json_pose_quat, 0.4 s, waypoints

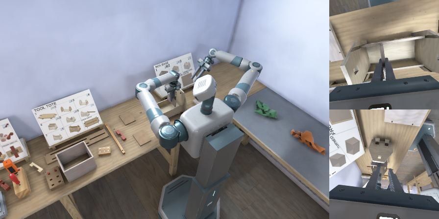R 550 -350 1183, 2 64 -77, -100 3 0, 32. L 589 -162 1014, 3 0 -100, 4 100 0, 8. Base. Camera -550 711 2342, 57 -40 -71, -55 -83 3
{"right": {"position": [0.550, -0.350, 1.183], "rotation": [0.246, -0.656, 0.673, 0.237], "gripper": 0.032}, "left": {"position": [0.589, -0.162, 1.014], "rotation": [0.014, 0.019, 1.000, 0.001], "gripper": 0.008}, "base": [0.000, 0.000, 0.000]}

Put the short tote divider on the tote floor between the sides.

{"right": {"position": [0.551, -0.350, 1.183]}, "left": {"position": [0.589, -0.162, 1.008], "rotation": [0.009, 0.019, 1.000, 0.001], "gripper": 0.000}}
